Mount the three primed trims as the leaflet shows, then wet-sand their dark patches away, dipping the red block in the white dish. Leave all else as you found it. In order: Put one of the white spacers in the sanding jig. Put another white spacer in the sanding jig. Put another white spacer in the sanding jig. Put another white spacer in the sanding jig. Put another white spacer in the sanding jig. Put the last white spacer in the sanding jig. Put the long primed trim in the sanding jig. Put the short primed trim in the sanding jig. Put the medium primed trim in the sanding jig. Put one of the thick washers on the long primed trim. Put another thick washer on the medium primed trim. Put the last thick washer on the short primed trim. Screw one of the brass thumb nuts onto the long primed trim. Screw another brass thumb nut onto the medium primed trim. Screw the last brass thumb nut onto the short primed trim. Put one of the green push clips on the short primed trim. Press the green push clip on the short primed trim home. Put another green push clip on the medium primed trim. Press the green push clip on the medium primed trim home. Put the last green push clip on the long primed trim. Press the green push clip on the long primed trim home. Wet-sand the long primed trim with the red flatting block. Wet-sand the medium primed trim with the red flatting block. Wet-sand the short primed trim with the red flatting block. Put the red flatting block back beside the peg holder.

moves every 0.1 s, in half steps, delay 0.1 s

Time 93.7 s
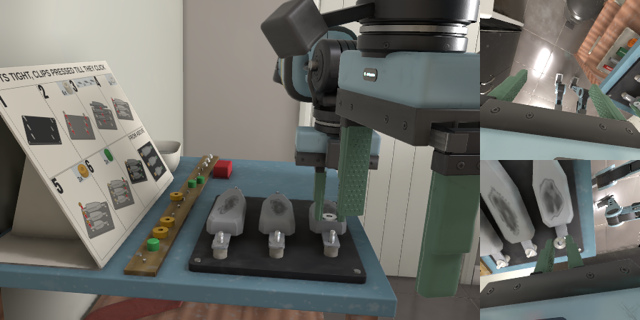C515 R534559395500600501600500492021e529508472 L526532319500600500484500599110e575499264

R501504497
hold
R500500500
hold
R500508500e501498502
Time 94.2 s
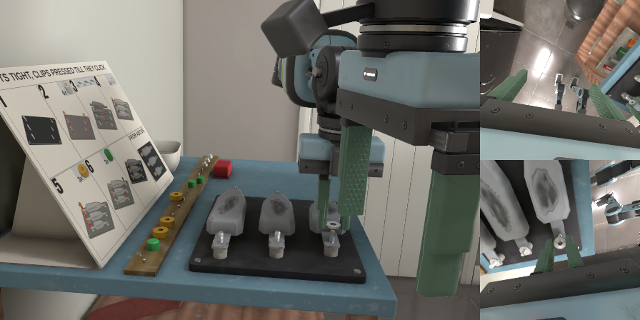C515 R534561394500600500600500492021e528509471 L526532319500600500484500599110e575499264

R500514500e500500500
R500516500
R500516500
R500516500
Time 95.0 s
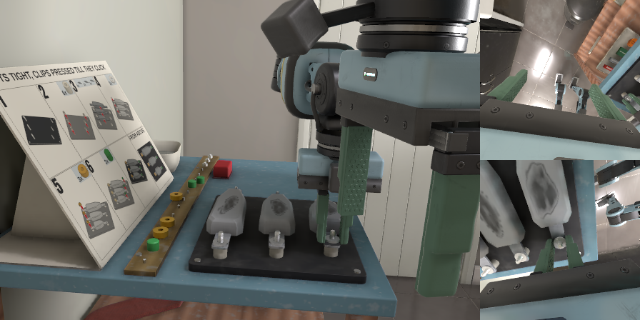C515 R534566394500600500600500492021e528511470 L526532319500600500484500599110e575499264

hold
hold
R500496500
R500478500
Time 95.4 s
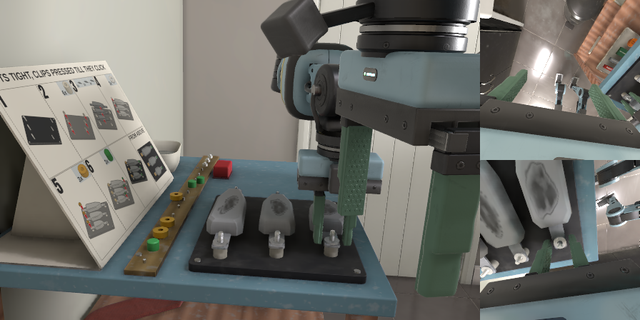C515 R534566394500600500600500492031e528511470 L526532319500600500484500599110e575499264

R494462502
R462462509
R425472514500500500503
R406484518e505498514
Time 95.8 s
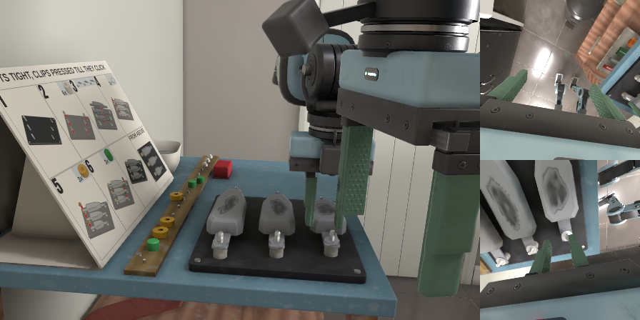C515 R526559395500600500600500492033e529509472 L526532319500600500484500599110e575499264

R401494518e502500506
R401498518e499502498
R401502518
R400502520
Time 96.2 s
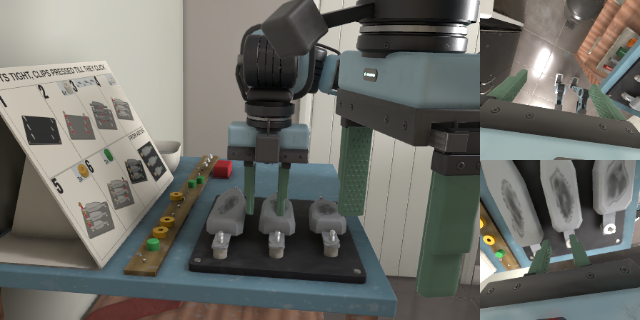C515 R507558399500600500600500492034e529509473 L526532319500600500484500599110e575499264

R400500520
R401500518
R401502518e492504467
R405508516e491504458
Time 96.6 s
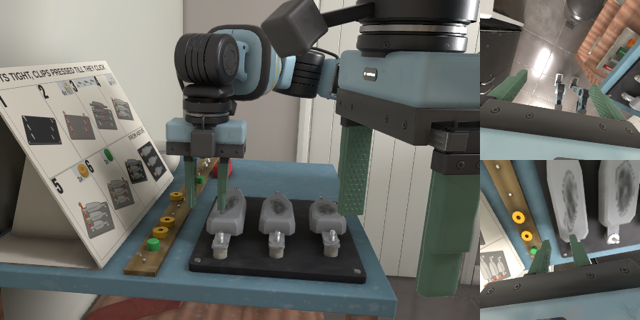C515 R483558404501600500600499492034e527511466 L526532319500600500484500599110e575499264

R415514514e489508452
R443524509e495508467
R473528504e498510487
R491520501e497514495
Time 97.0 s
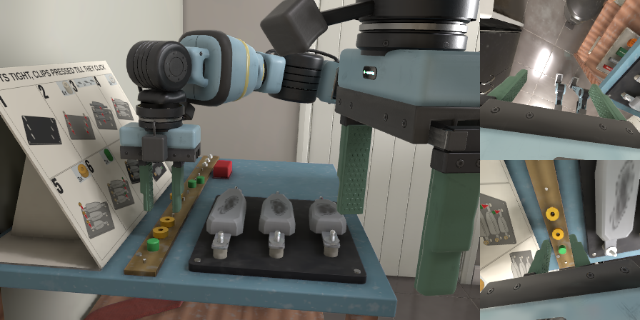C515 R470562406501600500600499492034e526512460 L526532319500600500484500599110e575498264

R499508498e501504502
Re501498502
hold
R500504500
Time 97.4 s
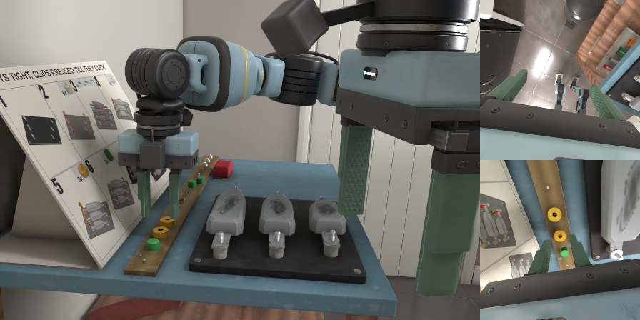C515 R470563406500600500600500492034e525514459 L526533319500600500484500599110e575499264

R500516500
R500532500
R499536498
R499530498
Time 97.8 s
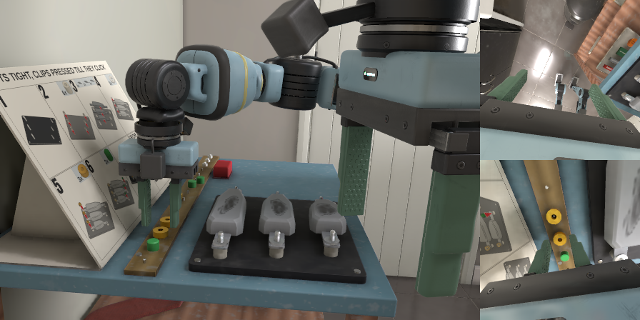C515 R470568406500600500600500492034e525516459 L526532319500600500484500599110e575499264

R500518500
R500506500500500500466
R500500500
hold
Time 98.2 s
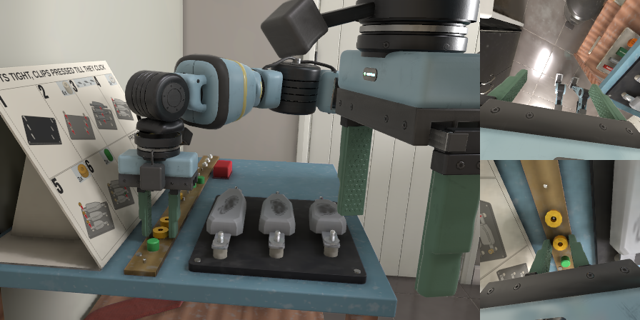C515 R469571406500600500600500492025e525518459 L526532319500600500484500599110e575499264

hold
R500496500
R500480500
R502460499500492500500
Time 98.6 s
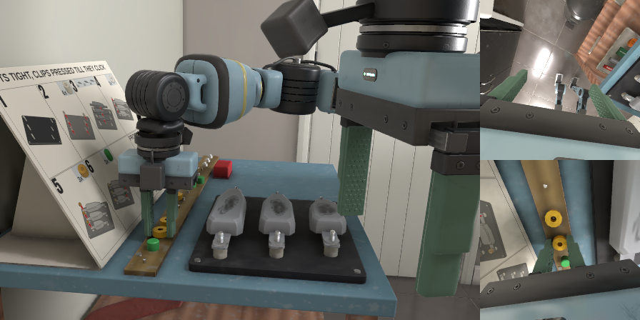C515 R469570406500600500600500492024e525517459 L526532319500600500484500599110e575499264

R507448496500456500500
R513448491500418500500e502474499
R523460484500402500500e502478503
R530472480499398498500e503486505
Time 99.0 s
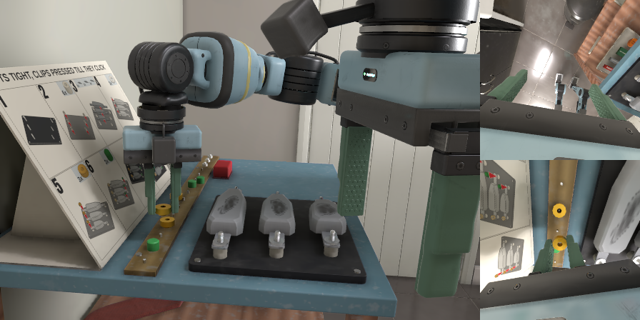C515 R472560404500600500594500533024e526513459 L526532319500600500484500599110e575499264

R534484479501396497500e502494503
R535488476500396500500e502492503
R536500475500396500500
R535498476499398498500
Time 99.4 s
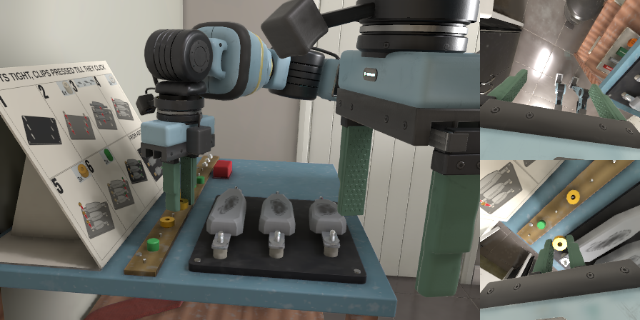C515 R480556399500600500534500594024e526511460 L526532319500600500484500599110e575498264

R538502477499398498500
R536500475499396498500e500500500
R540500473500396500500e498496494
R541502472500402500500e498502494
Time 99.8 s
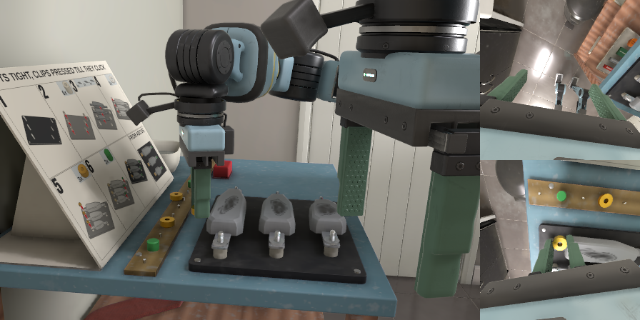C515 R489557393500600500457500590024e526512460 L526533319500600500484500599110e575499264

R535508476500430500500
R523516484499462498500
R512510492499484498500
hold
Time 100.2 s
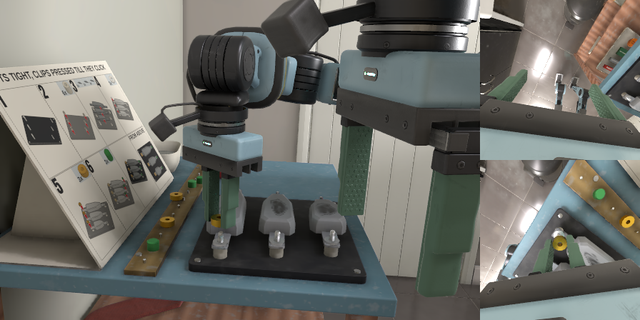C515 R494559390500600500429500570024e526513460 L526532319500600500484500599110e575499264

hold
hold
R500506500500490500500
R500512500500480500500
R500514500500478500500
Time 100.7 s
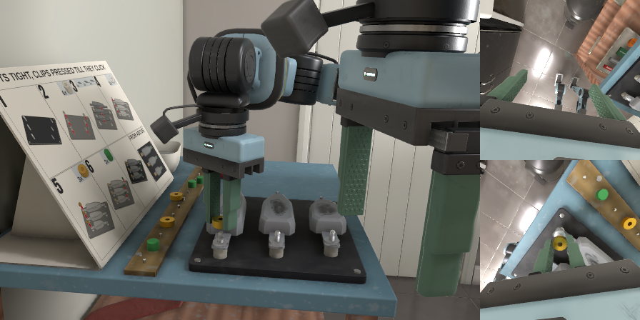C515 R494560390501600500424500565024e525514460 L526532319500600500484500599110e575499264

R500512500501478502500
R500514500501480502500
R500514500500486500500
R500510500
